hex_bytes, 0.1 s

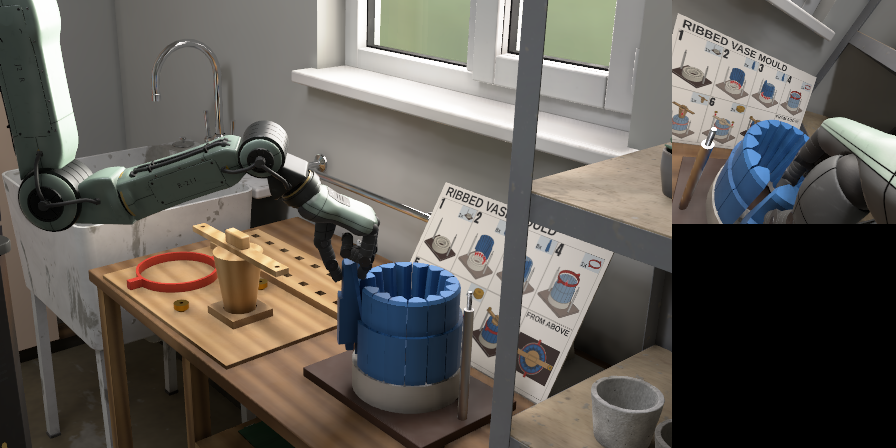R 27 579 1318, 6 99 9, 100 -6 6, 10, tips 20 35 149, 21 74 150, 8 54 76, -14 52 68. Camera 814, 0 35 94, 100 0 0

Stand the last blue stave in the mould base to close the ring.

80B838800800800800FFF800800800800800800800800800800800800
